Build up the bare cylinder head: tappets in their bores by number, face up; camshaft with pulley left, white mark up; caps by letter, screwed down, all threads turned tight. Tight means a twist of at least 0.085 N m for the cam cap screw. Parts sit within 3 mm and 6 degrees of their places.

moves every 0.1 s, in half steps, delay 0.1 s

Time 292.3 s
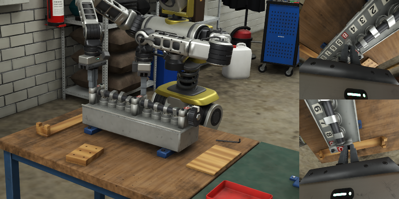C518 R445636712501600500435501424009e430552777 L495636695500600500489500401009e559587662

hold
hold
R501500502500474500500 L500500500500474500500
R501500502500430500500 L500500500500430500500e504492499
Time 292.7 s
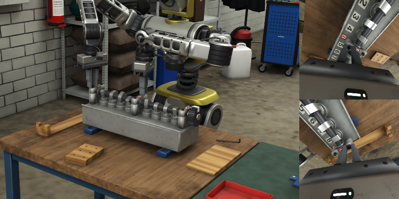C518 R445636712500600501421500438016e432551776 L495636695500600500470500405015e559587662

R500502500500398500500 L500500500500400500500
R500502500500388500500 L500502500500390500500
R500500500499388498500 L500502500500388500500
R500500500499388498500 L500500500500386500500e503490500
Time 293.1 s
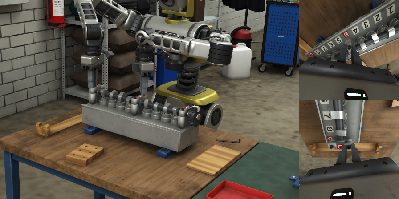C518 R445636712500600500485500401016e427557778 L495636695500600500543500410015e559586662

R500500500500388500500 L500498500500388500500
R500500500500388500500 L500498500500388500500
R500500500500388500500e490516501 L500500500500388500500e501490502
R500500500500388500500 L500500500500388500500
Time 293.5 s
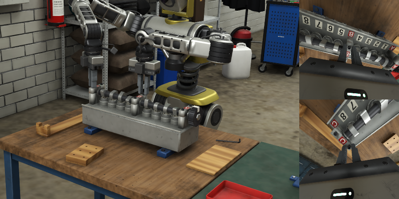C518 R445636712500600500555500416016e424561778 L495636695500600500592500462015e559585662

R500500500500388500500 L500500500500388500500
R500500500500388500500 L500502500500386500500
R500500500500388500500 L500500500500386500500e503490500
R500500500500388500500 L500500500500388500500
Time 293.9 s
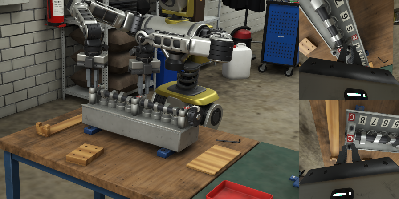C518 R445636712500600500599500484016e422565779 L495636695500600500590500543015e559583662

R500500500500388500500e494516500 L500500500500388500500
R500500500500388500500 L500500500500388500500
R500500500500388500500 L500500500500388500500e501488502
R500500500500388500500 L500500500501388502500
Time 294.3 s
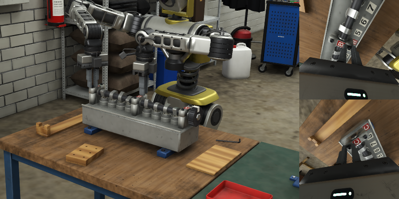C518 R445636712500600500578500563016e420569779 L495636695500600500529500596015e559581662

R500500500502388499500e497510500 L500498500501388502500
R500500500502386499500 L500500500500388500500
R500500500500386500500 L500500500500388500500e501486502
R500502500500388500500 L500500500500388500500
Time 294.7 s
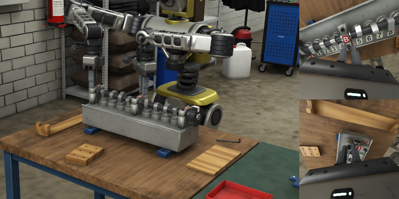C518 R445636712500600500505500600016e419572779 L495636695500600500448500586015e560579663

R500500500500388500500 L500500500500388500500
R502500499500388500500 L500500500500386500500
R500500500500388500500e499508498 L500500500500386500500e501486502
R500500500502388499500 L500500500501388502500
